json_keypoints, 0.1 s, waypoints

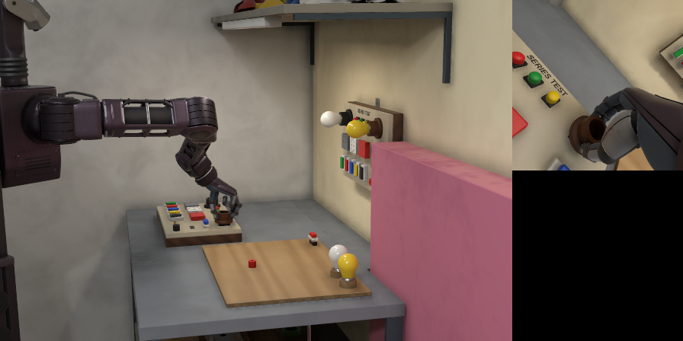R 575 -144 66, 0 0 -100, 89 -46 0, 31, tips 13 15 104, 20 60 105, 5 59 104, -8 36 47, -19 35 43. Base. Camera -833 -1565 564, 72 67 -18, 68 -74 -2
{"arm": {"points": [574.9, -143.6, 186.2, 552.2, -132.0, 66.1, 597.9, -155.6, 66.2], "thumb": [12.6, 15.2, 104.4], "index": [20.0, 59.8, 105.2], "middle": [5.0, 58.6, 104.4], "ring": [-8.3, 35.7, 46.9], "little": [-18.6, 34.8, 42.5]}, "base": [0.0, 0.0, 0.000]}

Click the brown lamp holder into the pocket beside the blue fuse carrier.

{"arm": {"points": [573.8, -144.2, 180.4, 557.8, -135.9, 60.4, 590.4, -152.7, 60.5], "thumb": [13.7, 25.4, 102.8], "index": [18.9, 53.7, 104.2], "middle": [5.0, 55.3, 103.6], "ring": [-8.4, 34.9, 47.6], "little": [-17.6, 34.8, 43.5]}, "base": [0.1, -0.4, 0.000]}
